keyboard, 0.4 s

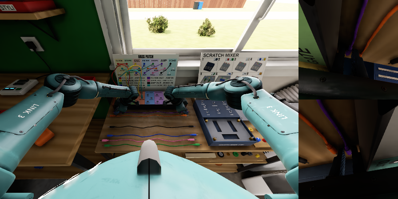R 245 546 422, 61 79 0, 0 0 100, 15. L -218 546 419, -60 80 0, 0 0 -100, 15. Base. Head 0 46. Camera 562, 0 72 70, 100 0 0

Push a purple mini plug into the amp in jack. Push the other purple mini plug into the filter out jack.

R> x15 L> w1 x15
